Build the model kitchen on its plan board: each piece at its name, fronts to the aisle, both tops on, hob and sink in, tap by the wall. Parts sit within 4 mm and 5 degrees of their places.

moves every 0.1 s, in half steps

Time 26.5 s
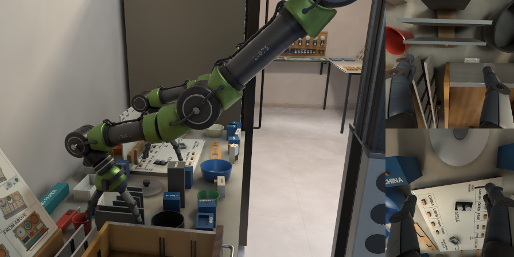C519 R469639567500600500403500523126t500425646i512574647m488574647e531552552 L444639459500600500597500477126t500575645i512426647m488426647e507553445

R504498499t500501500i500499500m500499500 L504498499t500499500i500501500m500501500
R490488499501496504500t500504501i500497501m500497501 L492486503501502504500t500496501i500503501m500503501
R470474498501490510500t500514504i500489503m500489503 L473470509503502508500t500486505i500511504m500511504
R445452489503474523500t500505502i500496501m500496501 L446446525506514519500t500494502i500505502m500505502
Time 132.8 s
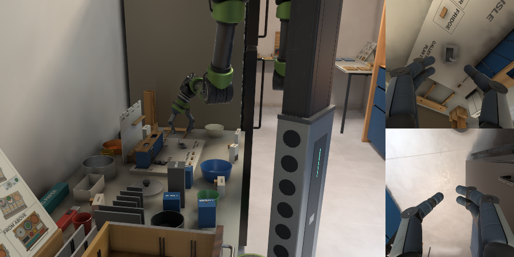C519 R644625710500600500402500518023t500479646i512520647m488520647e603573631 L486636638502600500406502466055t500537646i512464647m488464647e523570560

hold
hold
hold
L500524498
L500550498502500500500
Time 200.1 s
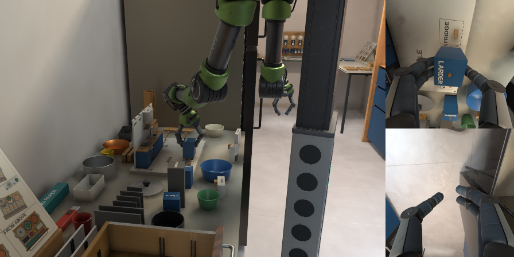C519 R617625678500600500401500513023t500479646i512520647m488520647e581573596 L496639603498600501599502484043t500530645i512470647m488470646e513561529

L500500498
L500504498500498498500
L500506498
L500506498
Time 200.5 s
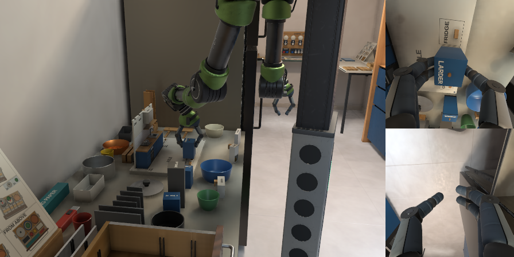C519 R617625678500600500401500513023t500479646i512520647m488520647e581573596 L496640603499600500599501485043t500530645i512470647m488470646e513561529

L502506496
L502508496
L502510496
L501510496
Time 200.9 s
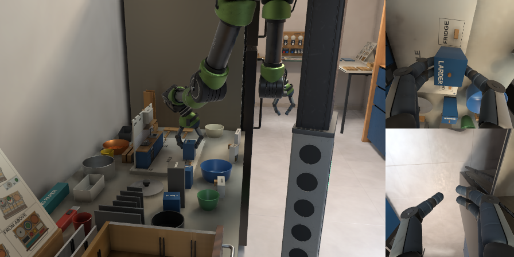C519 R617625678500600500401500513023t500479646i512520647m488520647e581573596 L496641603499600501599501485043t500530645i512470647m488470646e513560529

L500510498
L500510498
L502506498
hold
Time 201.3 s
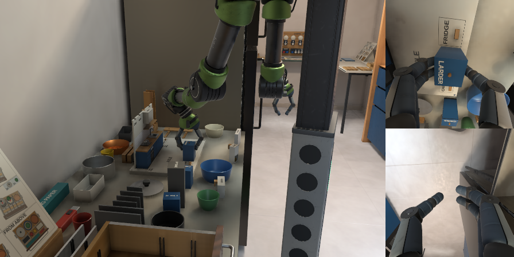C519 R617625678500600500401500513023t500479646i512520647m488520647e581573596 L496643603499600500599501485043t500530645i512470647m488470646e513560530

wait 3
Lt500490498i500510498m500509498
Lt500500501i500501500m500501500
Lt500501500i500499500m500499500
Lt500502500i500497500m500497500
Lt500503499i500497500m500497500
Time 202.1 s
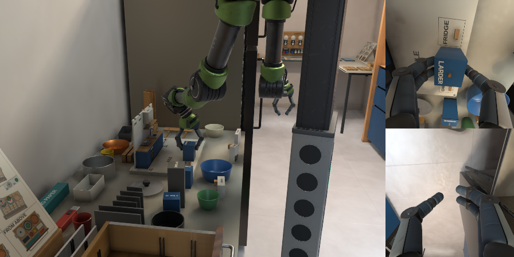C519 R617625678500600500401500513023t500479646i512520647m488520647e581573596 L496643603499600500599501485047t500532645i512468647m488468646e513560530

hold
Lt500502500i500498500
hold
L501486496t500504501i500496500m500497500
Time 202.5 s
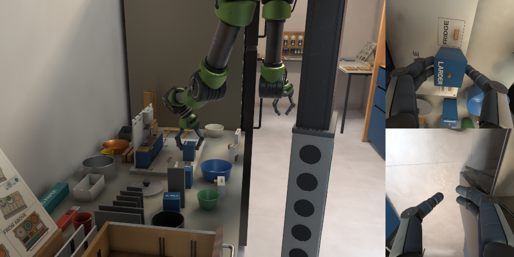C519 R617625678500600500401500513023t500479646i512520647m488520647e581573596 L496643603499600501599501485052t500535645i512465647m488466646e513560530

L501462496i500497500
L501438496m500497500
L501420494
L498420469500484500500t500507500i500493500m500492500
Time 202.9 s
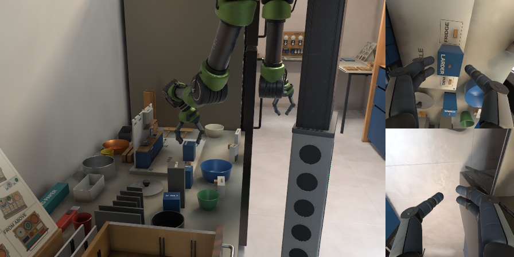C519 R617625678500600500401500513023t500479646i512520647m488520647e581573596 L496634603499600501599501485058t500538646i512463647m488463646e514562528

L491430426500462500500m500493500
L487446381500438500500
L485458351500422498500
L485462337500414498500
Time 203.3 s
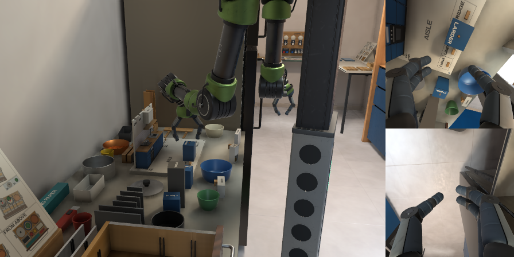C519 R617625678500600500401500513023t500479646i512520647m488520647e581574596 L493625586499600501598501517071t500545645i512457647m488457646e519569510

L485466333500410498500
L485466333500408498500
L485468333500408498500
L485466333500408500500
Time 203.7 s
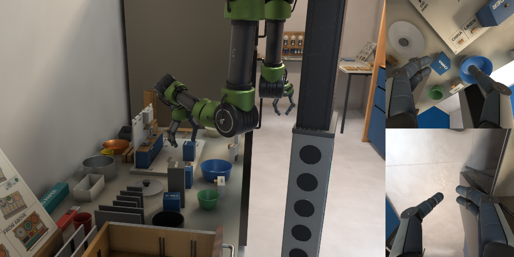C519 R617625678500600500401500513023t500479646i512520647m488520647e581573596 L491620560500600501578499562071t500545645i512457647m488457646e532574486

L485466333498408500500
L485466333498408500500
L485468333498408500500
L485472337498412500500
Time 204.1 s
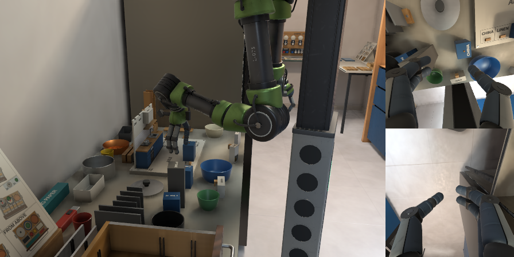C519 R617625678500600500401500513023t500479646i512520647m488520647e581573596 L488615534500600501539499592071t500545645i512457647m488456646e551572473

L486478347498416500500
L490492378498432500500
L494510421498456502500
L495520457498476502500
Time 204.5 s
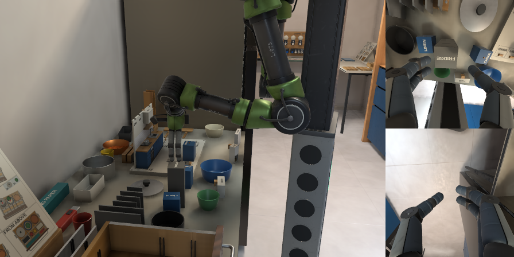C519 R617625678500600500401500513023t500479646i512520647m488520647e581573596 L487613516500600501505499600071t500545645i512457647m488456646e567567475

L497522479
hold
hold
L500504498
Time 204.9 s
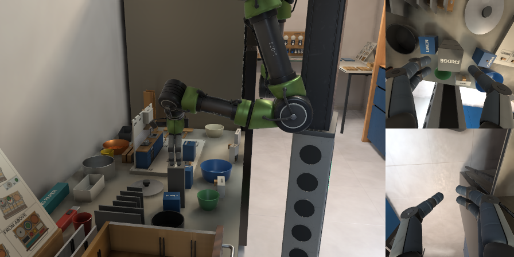C519 R617625678500600500401500513023t500479646i512520647m488520647e581573596 L486616514500600500502500600071t500545645i512457647m488456646e569566476

L500502498
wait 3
L500500498
hold
L500502500
hold
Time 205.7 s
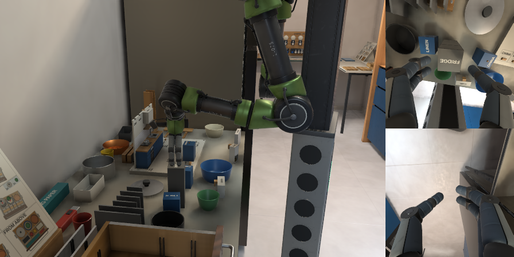C519 R617625678500600500401500513023t500479646i512520647m488520647e581573596 L486616514500600500503500600071t500545645i512457647m488456646e569566476

hold
hold
L500520498
L498542498
L500560498
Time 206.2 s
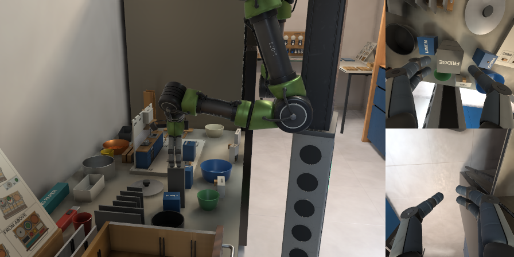C519 R617625678500600500401500513023t500479646i512520647m488520647e581573596 L486619514500600500502500600071t500545645i512457647m488456646e569566476

L498564498
L500556498
L500546498
L500530498
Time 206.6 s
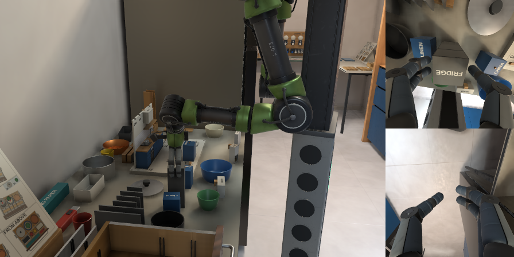C519 R617625678500600500401500513023t500479646i512520647m488520647e581573596 L486628514500600500502500600071t500545645i512457647m488456646e569567476

hold
hold
Lt500496500i500504500m500504500
Lt500495500i500505500m500505500
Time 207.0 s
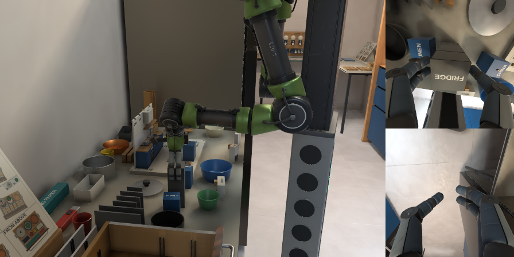C519 R617625678500600500401500513023t500479646i512520647m488520647e581573596 L486630514500600500503500600070t500544645i512457647m488457646e569567476

Lt500495500i500505500m500505500
Lt500495500i500505500m500505500
Lt500495500i500505500m500505500
Lt500495500i500505500m500505500
